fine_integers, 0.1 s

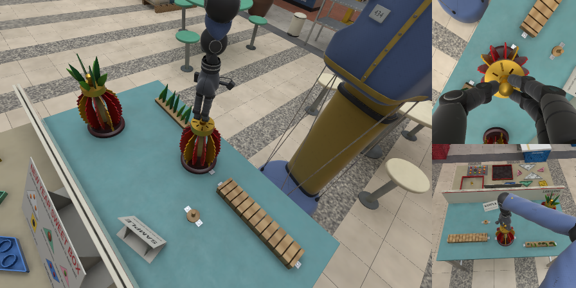R 782 -92 286, 2 2 -100, 68 73 3, 14, tips 0 -19 176, 15 16 177, -15 19 179. Base. Camera 1063 435 813, -37 -54 -76, -89 43 13
78231,-9238,28639,11427,29139,486,1376,0,-1880,17595,1517,1557,17687,-1517,1935,17865,0,0,0

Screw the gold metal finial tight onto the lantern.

78382,-9270,28708,12933,28493,484,2,0,-154,16849,1517,564,17288,-1517,173,17195,5,4,2
